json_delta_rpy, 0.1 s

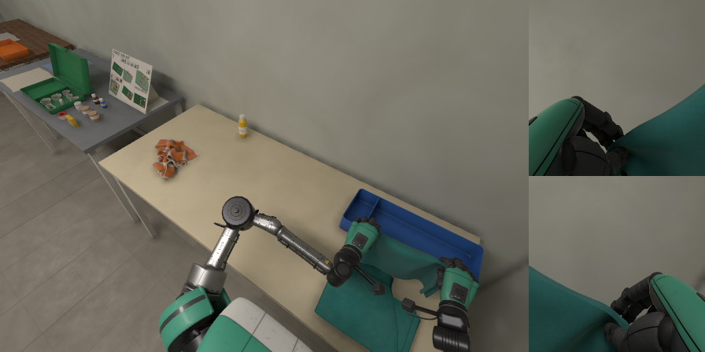R 778 -64 1029, 67 37 -64, 57 29 77, 0, tips 19 46 121, 23 63 127, 3 60 126, -13 53 122, -28 55 109. L 689 132 1027, 72 26 -64, -60 -22 -77, 0, tips 18 -47 120, 22 -61 126, 5 -59 125, -12 -54 122, -28 -55 110. Base. Camera 159 -49 1761, 36 57 -74, 85 -52 1

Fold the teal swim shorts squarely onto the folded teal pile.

{"right": {"position": {"x": -5.6, "y": -2.3, "z": -4.7}}, "left": {"position": {"x": -5.4, "y": -2.4, "z": -5.0}}}
